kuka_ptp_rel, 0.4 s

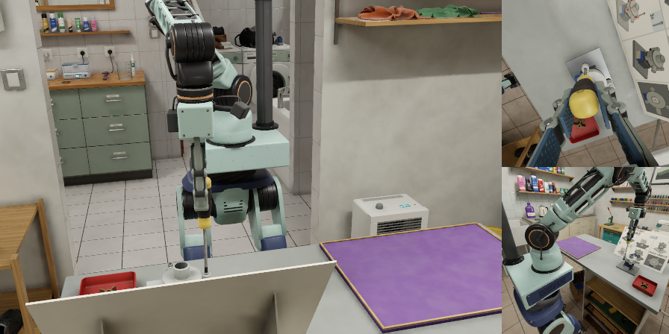R joints 44 44 50 72 -33 78 -77, 589 -159 273, 0 0 -100, 99 -15 0, 31. Torso joints 400. Base. Camera 1452 -252 636, -92 20 -34, 22 97 -2

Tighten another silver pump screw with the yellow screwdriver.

PTP_REL {A1 1.75, A2 -0.42, A3 3.05, A4 -3.09, A5 -0.79, A6 4.46, A7 -14.95}
GRIP(0.0)
